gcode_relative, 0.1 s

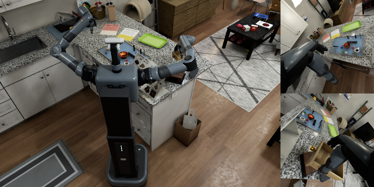R 535 -482 343, 1 0 -100, 90 43 1, 83, tips 17 -5 124, 28 94 125, 6 95 125, -17 95 121. L 546 255 583, 0 0 -100, -100 0 0, 96, tips 17 13 122, 29 -106 123, 6 -107 125, -18 -107 121. Base. Camera -1096 -234 1494, 70 5 -71, 4 -100 -2

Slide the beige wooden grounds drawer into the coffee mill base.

T1 G91 G1 X-8.4 Y3.1 Z-5.9 A0.3 B0.2 C3.6 S67.8
